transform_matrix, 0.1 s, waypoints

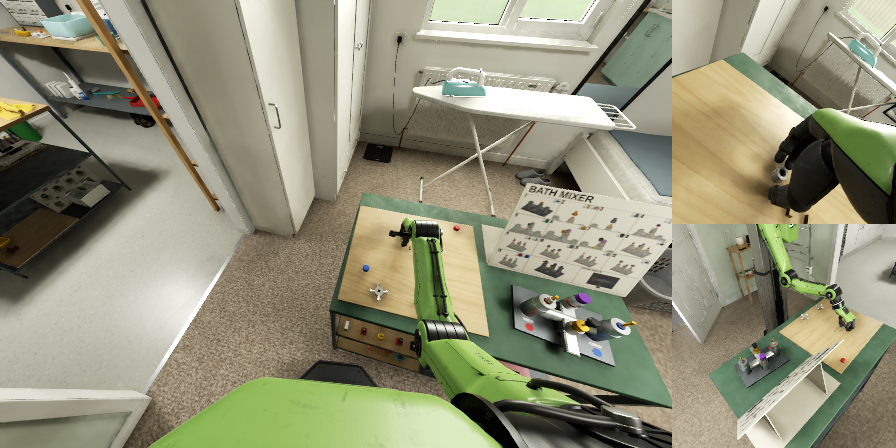R 610 -209 25, 0 0 -100, 99 -14 0, 28, tips 15 26 124, 24 68 126, 7 68 125, -10 40 66. Base. Camera 124 6 734, 60 5 -80, 9 -100 0
matrix: 0.142 0.990 -0.003 0.610 0.990 -0.142 0.002 -0.209 0.002 -0.003 -1.000 0.025; gripper: 0.028; thumb: 0.015 0.026 0.124; index: 0.024 0.068 0.126; middle: 0.007 0.068 0.125; ring: -0.010 0.040 0.066
base: 0.000 0.000 0.000

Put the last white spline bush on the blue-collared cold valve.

matrix: 0.145 0.989 -0.002 0.610 0.989 -0.145 -0.002 -0.209 -0.003 -0.002 -1.000 0.025; gripper: 0.026; thumb: 0.015 0.028 0.124; index: 0.024 0.065 0.126; middle: 0.007 0.066 0.125
